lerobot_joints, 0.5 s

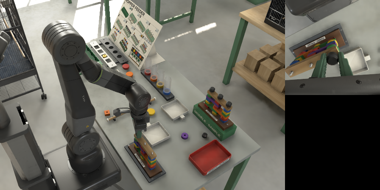R joints -3 8 127 0 45 -158, 293 -52 142, 0 0 -100, 32 95 0, 24. Torso joints 464. Base. Camera -89 -707 1143, 37 60 -71, 86 -51 1
{"j1.pos": -3.2, "j2.pos": 8.4, "j3.pos": 126.9, "j4.pos": 0.2, "j5.pos": 44.9, "j6.pos": -158.1, "grip.pos": 22, "t1.pos": 463.9, "forward.pos": 0.0, "left.pos": 0.0, "turn_left.pos": 0.0}

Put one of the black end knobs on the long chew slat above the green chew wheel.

{"j1.pos": -3.0, "j2.pos": 8.5, "j3.pos": 127.1, "j4.pos": 0.2, "j5.pos": 44.3, "j6.pos": -99.4, "grip.pos": 0, "t1.pos": 463.7, "forward.pos": 0.0, "left.pos": 0.0, "turn_left.pos": 0.0}
